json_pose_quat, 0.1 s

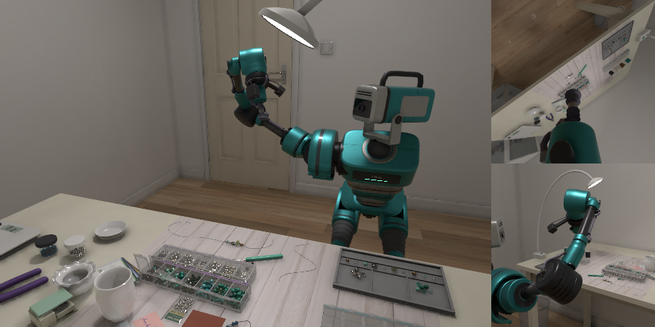R 352 -313 251, 46 30 -84, 13 91 40, 40. Camera 1185 -25 428, -87 -36 -33, -37 93 -2
{"arm": {"position": [0.352, -0.313, 0.251], "rotation": [0.222, 0.113, 0.951, 0.182], "gripper": 0.040}}

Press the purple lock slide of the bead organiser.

{"arm": {"position": [0.360, -0.314, 0.240], "rotation": [0.288, 0.165, 0.906, 0.263]}}
